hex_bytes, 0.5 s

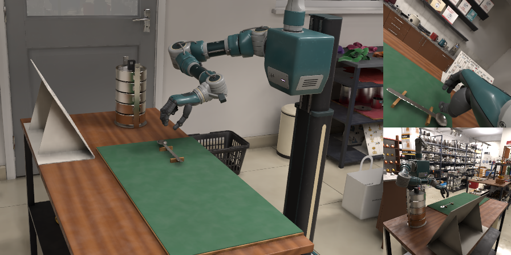R -43 617 1720, -43 88 -20, -80 -48 -37, 28, tips 15 22 124, 24 65 125, 6 65 125, -10 41 66, -21 39 60. Base. Camera 737, 2 34 94, 100 -5 0

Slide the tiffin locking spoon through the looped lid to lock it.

81A6F89D37D8802805D328038368018007FB8008007DD8008007F38007FD80C7F1800800800
